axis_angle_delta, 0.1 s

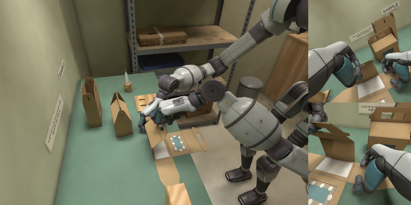R 763 -34 0, -3 51 -86, 100 3 -2, 20, tips 25 30 132, 26 85 133, 9 54 91. L 747 59 139, 28 -12 -95, -96 -3 -28, 0, tips 24 -53 131, 27 -71 133, 9 -55 79. Base. Camera 895 598 697, -16 -77 -62, -98 21 0

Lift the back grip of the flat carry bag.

right position: -0.1 0.0 -1.0; rotation: -0.15 0.98 -0.12 0.6; gripper: 2.2; thumb: -0.1 -0.1 0.1; index: -0.1 0.3 0.2; middle: 0.0 0.0 0.0
left position: -2.0 -0.1 -2.1; rotation: -0.02 1.00 0.00 9.1; thumb: 0.2 -1.3 -0.7; index: 0.2 1.3 -0.6; middle: 0.0 0.0 0.0
base: 0.0 0.0 0.0
